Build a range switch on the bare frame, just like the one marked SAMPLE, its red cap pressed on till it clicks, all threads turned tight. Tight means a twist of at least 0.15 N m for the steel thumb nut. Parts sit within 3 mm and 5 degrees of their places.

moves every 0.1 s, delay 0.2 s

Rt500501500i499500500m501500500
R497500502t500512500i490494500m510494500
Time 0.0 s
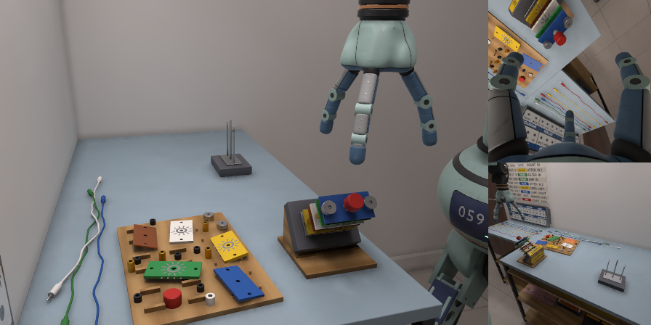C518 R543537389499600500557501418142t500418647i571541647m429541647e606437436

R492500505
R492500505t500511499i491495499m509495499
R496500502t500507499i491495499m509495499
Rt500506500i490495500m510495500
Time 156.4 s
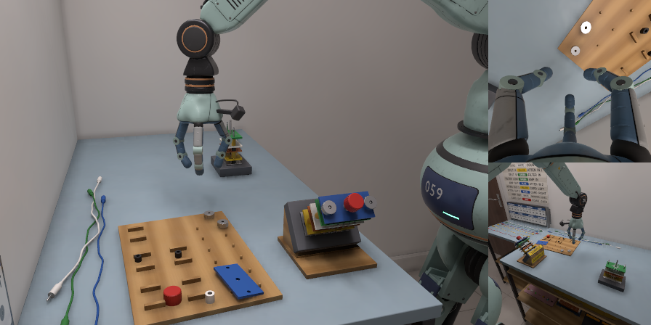C518 R477573460499600496413497450052t500463647i529516647m472517647e548459459

R487514439502507500500t500504500
R487515441501506500500
R489514449500506500500
R492515460500505500500
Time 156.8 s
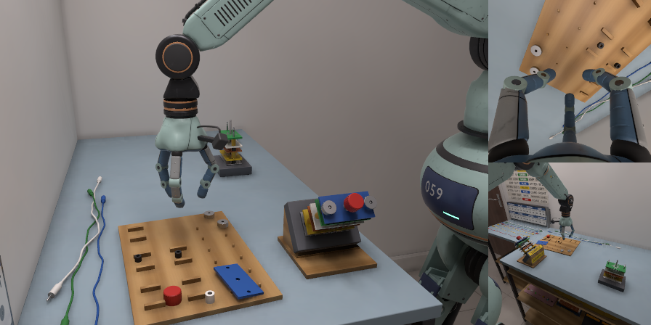C518 R471579430500600499408499461047t500468647i527516647m473515647e543472441

R495519475500503500500
R498517490
R499509498
hold
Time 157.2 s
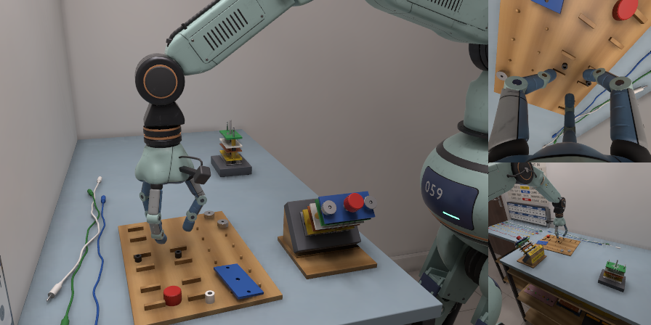C518 R468586415500600500406500467047t500468647i527516647m473516647e541480435

hold
R500500500
R500503500
R500511501
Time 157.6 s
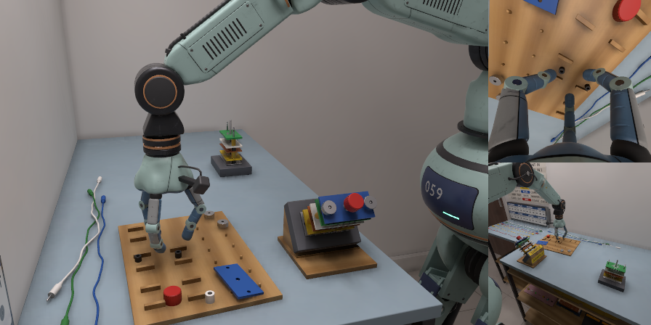C518 R468588415500600500406500467047t500468647i527516647m473516647e540482434

R500517502
R500517501
R500512500
R500506500
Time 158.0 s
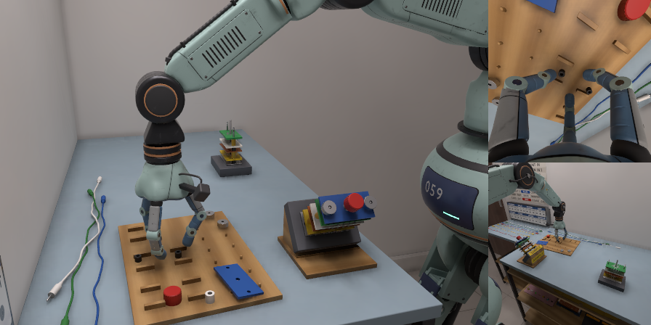C518 R468592415500600500406500466047t500468647i527516647m473516647e539484434

hold
hold
Rt500510500i492495500m508495500
Rt500512500i490494500m511494500
Rt500512500i489494500m511494500
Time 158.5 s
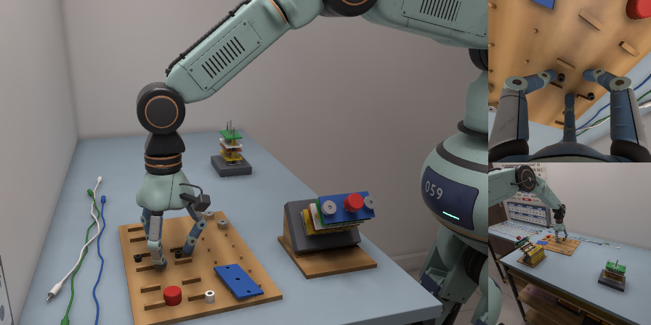C518 R468596415500600500406500466047t500468647i527516647m473516647e539487434

Rt500512500i489493500m511494500
Rt500503499i496498499m503498499
Rt500503500i497498500m503498500
Rt500502499i497498498m503498498
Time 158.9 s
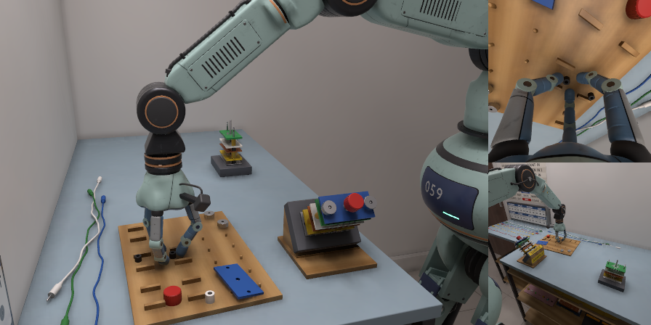C518 R468596415500600500406500466018t500484647i515509647m485509647e539487434

Rt500504500i496498499m504498499
Rt500501500i499500500m501500500
Rt500501499i498499499m502499499
Rt500501500i501500500m499500500
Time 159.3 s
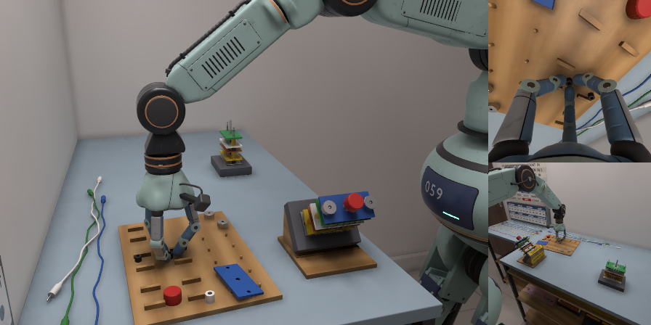C518 R468596415500600500406500466012t500486646i512507646m488507646e539487434

Rt500502499i498499499m502499499
hold
hold
Ri500499500m500499500
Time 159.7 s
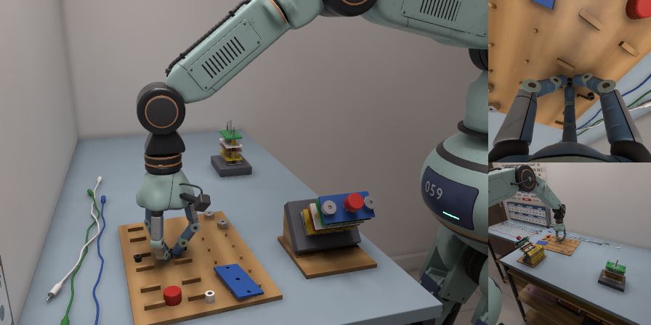C518 R468596415500600500406500466010t500487646i512507646m489507646e539487434

Rt500500501i501500500m499500500
Rt500498500i502501500m498501500
Rt500498500
hold
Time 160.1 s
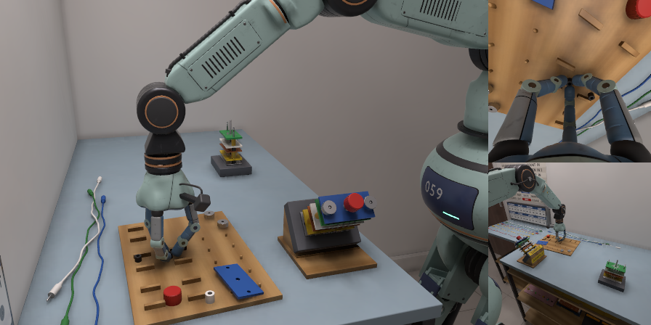C518 R468596415500600500406500466010t500487646i512507646m489507646e539487434

Rt500498500m499501500
R500497500t500498501i501501501m498501501
R500490500
R500485500i501501501
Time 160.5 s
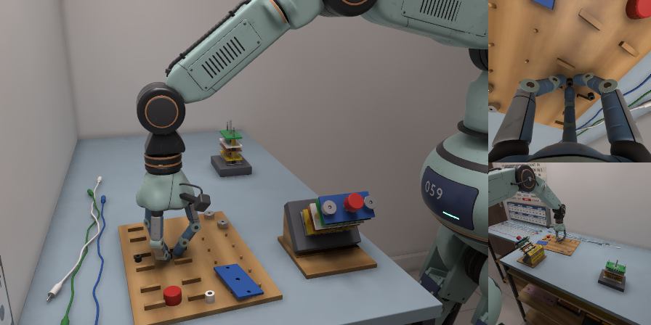C518 R468595415500600500406500466014t500485646i513508646m487508646e539487434

R500484500t500499500i501500500
R500487500i501500500
R500493500
hold
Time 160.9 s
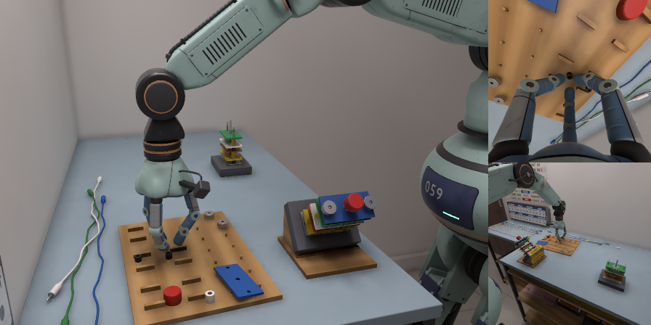C518 R468589415500600500406499466017t500483647i514508646m486508646e540483435

hold
R500508500
R500515500
R500518500
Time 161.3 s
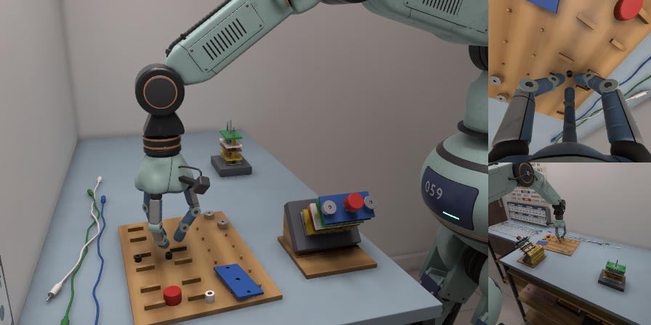C518 R468589415500600500406500466018t500483647i515508646m486508646e540483435

R500516501
R500510501
hold
hold
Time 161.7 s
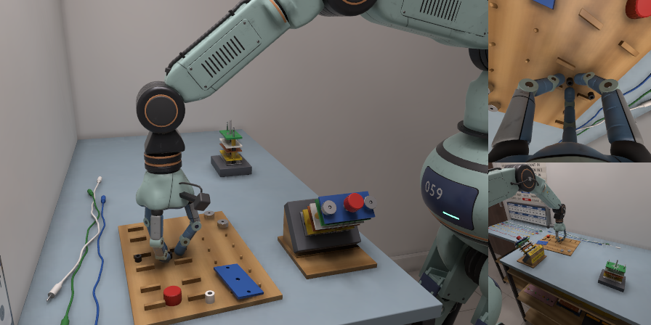C518 R468596415500600500406500466018t500483647i515508646m486508646e539486434

Rt500505500i496498500m504498500
R500500500
Rt500505500i496498500
Rt500505500i496498500m504497500
Rt500505500i496497500m504497500
